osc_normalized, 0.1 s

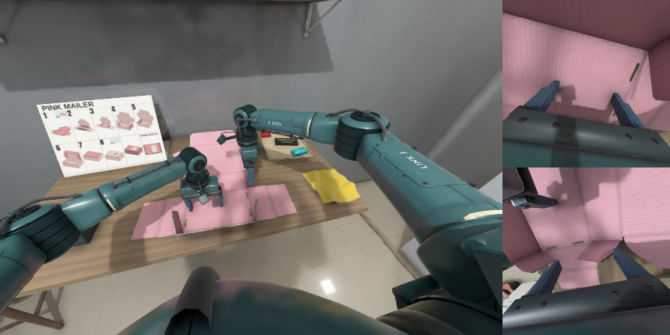R 552 -121 92, -13 1 -99, 99 -8 -13, 97. L 503 48 15, 0 0 -100, 7 100 0, 96. Base. Head -14 41. Camera 107 -20 515, 73 -19 -66, -25 -97 0

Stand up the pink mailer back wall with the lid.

[-0.092, 0.007, 0.010, 0.000, 0.000, 0.000, -0.74, 0.000, 0.000, 0.000, 0.000, 0.000, 0.000, -0.75, 0.000, 0.000, 0.000, 0.000, 0.000]
